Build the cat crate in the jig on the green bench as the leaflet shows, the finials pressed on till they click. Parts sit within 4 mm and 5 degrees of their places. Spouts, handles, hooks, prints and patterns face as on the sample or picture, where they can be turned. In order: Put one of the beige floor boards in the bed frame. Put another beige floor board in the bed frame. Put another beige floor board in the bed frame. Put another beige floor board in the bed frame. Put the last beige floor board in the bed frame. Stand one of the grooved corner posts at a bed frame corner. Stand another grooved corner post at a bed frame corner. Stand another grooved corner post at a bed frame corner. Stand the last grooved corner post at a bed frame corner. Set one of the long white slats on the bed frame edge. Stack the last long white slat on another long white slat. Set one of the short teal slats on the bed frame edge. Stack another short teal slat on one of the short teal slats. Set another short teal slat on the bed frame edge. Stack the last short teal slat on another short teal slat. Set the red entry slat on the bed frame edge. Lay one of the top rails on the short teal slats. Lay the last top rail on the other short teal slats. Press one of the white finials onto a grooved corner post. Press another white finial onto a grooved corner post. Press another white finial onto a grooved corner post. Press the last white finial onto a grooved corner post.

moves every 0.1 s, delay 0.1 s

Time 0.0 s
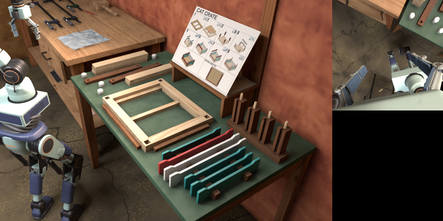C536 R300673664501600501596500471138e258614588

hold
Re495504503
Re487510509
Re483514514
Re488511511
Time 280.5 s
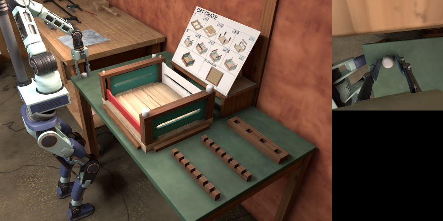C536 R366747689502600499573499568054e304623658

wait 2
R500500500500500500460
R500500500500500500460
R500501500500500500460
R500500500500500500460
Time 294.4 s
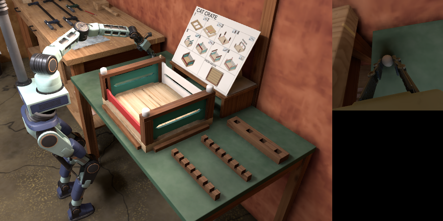C536 R478746762546578541568498427033e372674690

R502462474500501500500
R504452459500502500500
R505449447500503500500
R506448441499503501500
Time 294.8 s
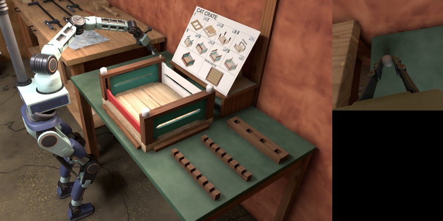C536 R479730751547578541567498426033e368661688

R506448439499503501500
R507447437499503501500
R507447437500503500500
R508446436500503500500
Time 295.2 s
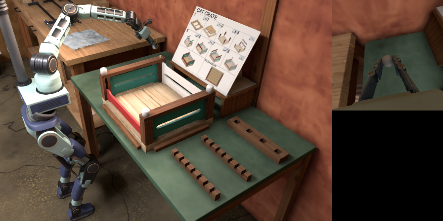C536 R482708725549578539564499423033e364642681

R507447436499503500500
R508452436499504500500
R508461438
R509474438500503501500
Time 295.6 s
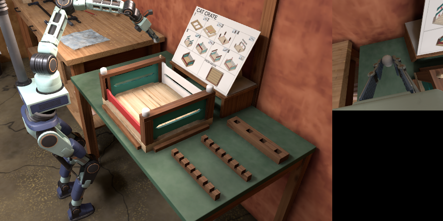C536 R485685697551578537560499420033e363627670

R509487437500504500500
R508499441499503500500
R506508447499502500500
R505516459500502500500
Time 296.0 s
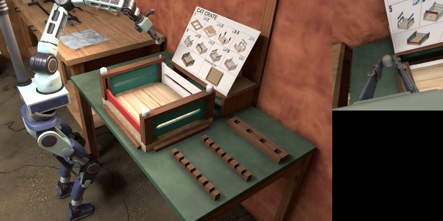C536 R489679671552578535557499418033e367620660

R503522474500502500500
R501521487
R501514496
R500507500
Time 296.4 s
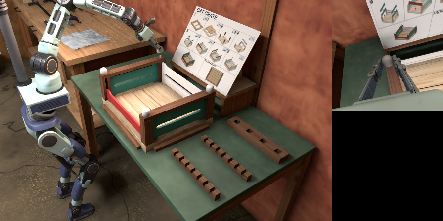C536 R491687658552578534555499417033e371619657

hold
hold
hold
hold
hold
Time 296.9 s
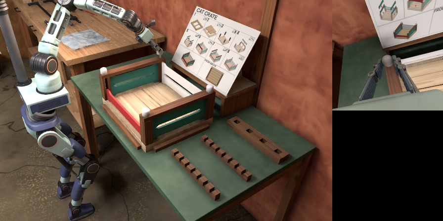C536 R491689658552578534555499417033e371619657

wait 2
R501501500
R502502501
R503504501
R503504501499500500500
R502504501
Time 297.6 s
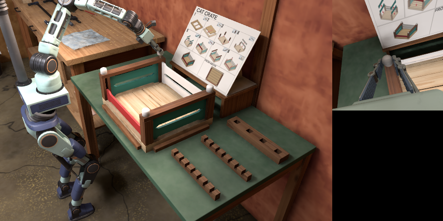C536 R492690658552578534555499417033e372620657

R501505500
R500506500
R500506500
R499505500
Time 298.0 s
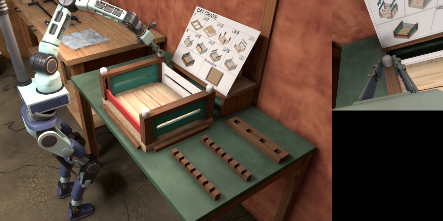C536 R492692658552579533555498417033e373621658

R500505500
R500504500
hold
hold
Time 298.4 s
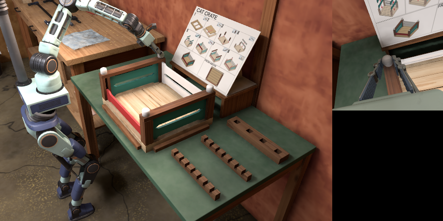C536 R492694658552579533555498417033e373621658

hold
R500504500
R500508500
R499510500
R499513500
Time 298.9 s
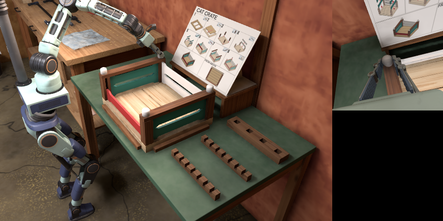C536 R492695658553578534555498417033e374621658

hold
hold
hold
R499507500499500501500
R500504500500500500500
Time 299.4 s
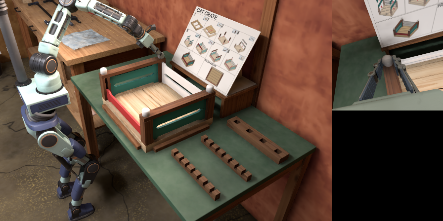C536 R492695658554577534555498417033e374621658

R500503500
hold
hold
R500500500500500500500
hold
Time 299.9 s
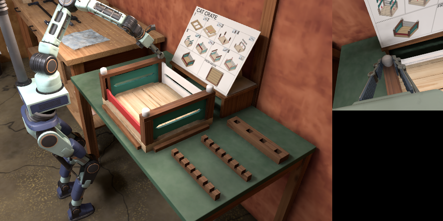C536 R492695658554577534555498417033e373621658

hold
hold
R500500500500500500520
hold
hold
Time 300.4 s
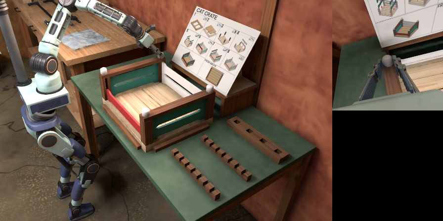C536 R492695658554577534555498417036e373621658

hold
hold
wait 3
R500497500
R499489500
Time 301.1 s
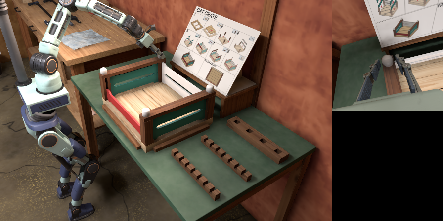C536 R492695658554577534555498417053e373620658

R497478499
R493466497
R488461496
R481465494
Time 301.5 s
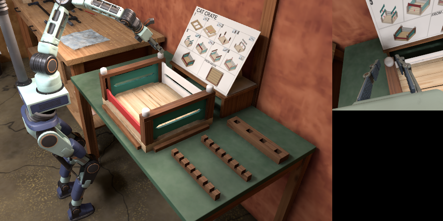C536 R490684657554577534555498417053e369618656

R477474493
R479486493
R486496496
R494500499
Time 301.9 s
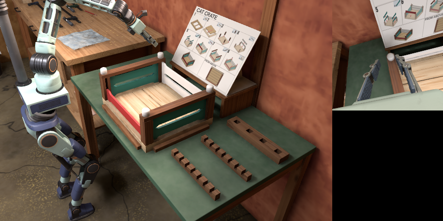C536 R481674654555576534555498416053e360612652

hold
hold
R501500500
hold
hold
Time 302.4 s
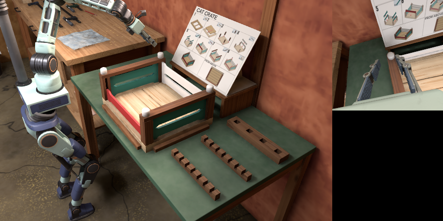C536 R480674654554577534555498417053e358611652

hold
hold
hold
hold
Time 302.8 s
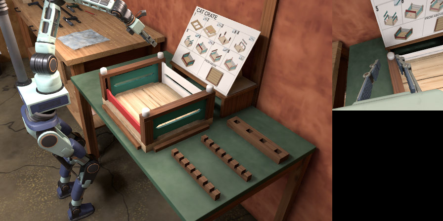C536 R480674654554577534555498417053e358611652

hold
hold
hold
hold
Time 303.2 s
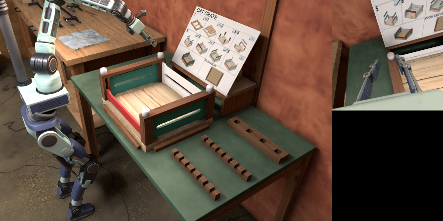C536 R480674654554577534555498417053e358611652

done
